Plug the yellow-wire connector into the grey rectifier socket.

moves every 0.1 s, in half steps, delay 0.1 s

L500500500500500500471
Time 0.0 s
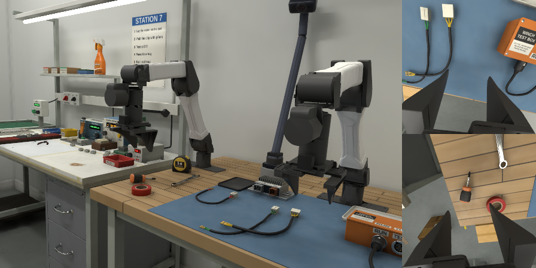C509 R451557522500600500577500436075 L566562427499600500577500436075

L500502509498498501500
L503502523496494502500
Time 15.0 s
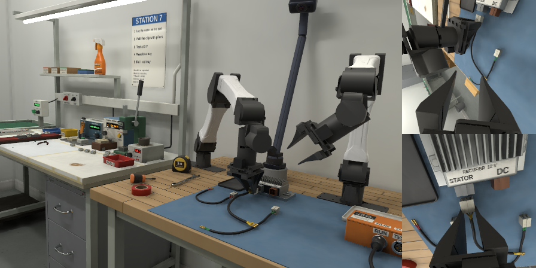C509 R544579493504600501576497435022 L562544458430567526549571450046

hold
R503498501
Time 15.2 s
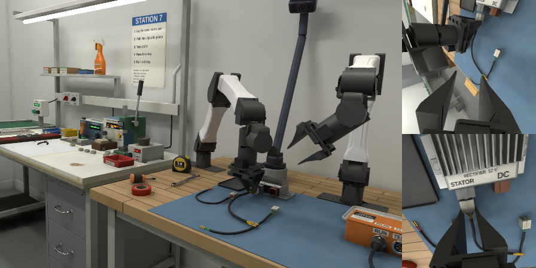C509 R544579494504600501576497436022 L562544458430567526549571450046

hold
hold
R502496499
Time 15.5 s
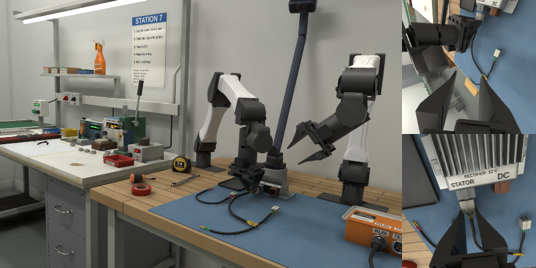C509 R544579494504600501576497436022 L562544458430567526549571450046

R504494500497502499500
R506494499
R505496502
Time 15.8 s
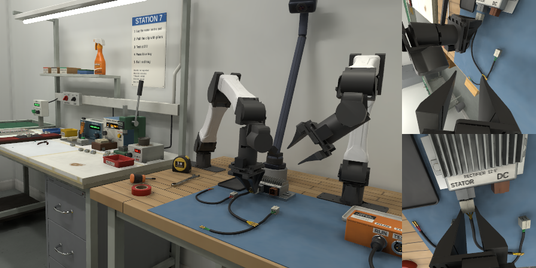C509 R544579494504600500576497435022 L562544458430567526549571450046

hold
hold
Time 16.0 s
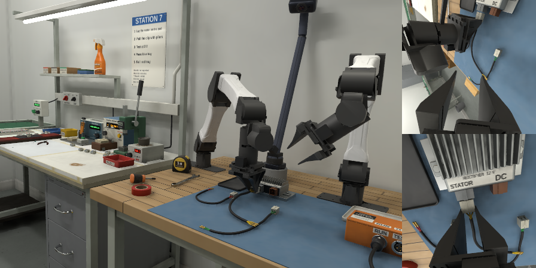C509 R545579494504600500576497435022 L562544458430567526549571450046

hold
R502498499
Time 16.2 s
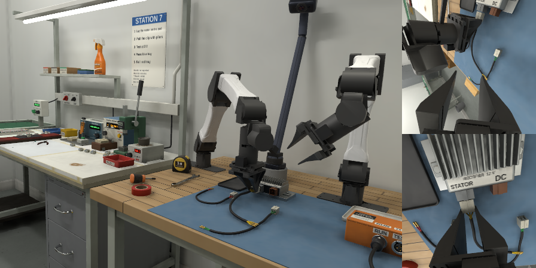C509 R545579494504600500576497435022 L562544458430567526549571450046

R504498498497500499500
R505496502
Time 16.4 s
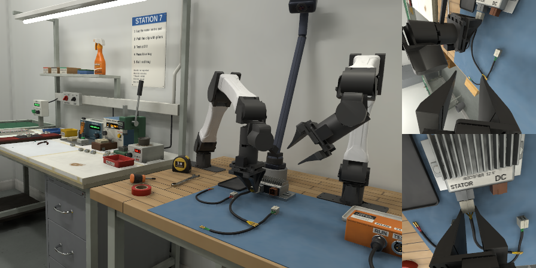C509 R545579494504600500576496435022 L562544458430567526549571450046

R505498506
R508498512504500498500
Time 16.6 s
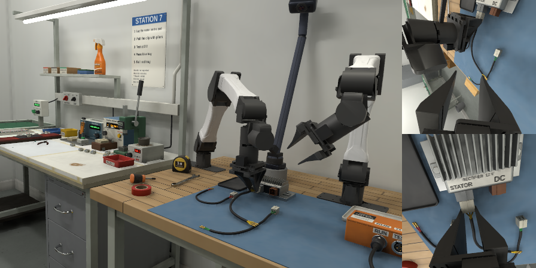C509 R546578495505600499576496435022 L562544458430567526549571450046

R509498513
R512496519505500497500
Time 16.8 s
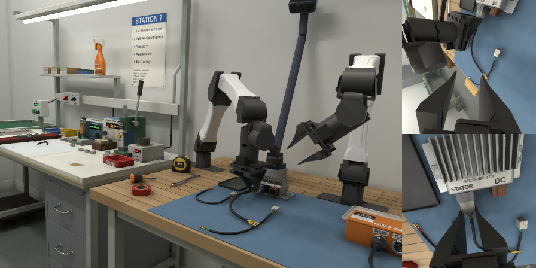C509 R546579495505600499576496435022 L562544458430567526549571450046

R512496521507500496500
R511496517
